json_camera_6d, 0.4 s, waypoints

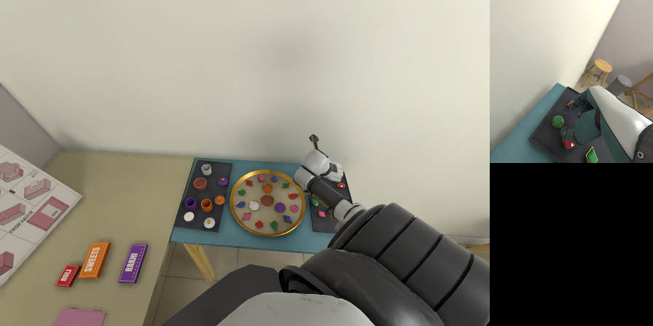R 337 50 902, -2 37 93, 100 -4 4, 22, tips 15 21 124, 15 73 125, 6 43 74, -10 41 66, -22 39 59. Base. Head -36 50. Camera 1547, 0 -64 -77
{"arm": {"position": [0.337, 0.050, 0.902], "rotation": [-0.053, -0.928, 0.369, 0.998, -0.041, 0.040], "gripper": 0.022, "thumb": [0.015, 0.021, 0.124], "index": [0.015, 0.073, 0.125], "middle": [0.006, 0.043, 0.074], "ring": [-0.010, 0.041, 0.066], "little": [-0.022, 0.039, 0.059]}, "base": [0.000, 0.000, 0.000], "head": [-0.623, 0.872]}

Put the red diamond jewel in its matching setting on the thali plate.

{"arm": {"position": [0.385, 0.052, 0.903], "rotation": [-0.023, -0.940, 0.340, 1.000, -0.016, 0.024], "gripper": 0.022, "thumb": [0.015, 0.021, 0.124], "index": [0.015, 0.073, 0.125], "middle": [0.006, 0.043, 0.074], "ring": [-0.010, 0.041, 0.066], "little": [-0.021, 0.039, 0.059]}, "base": [0.000, 0.000, 0.000], "head": [-0.623, 0.872]}
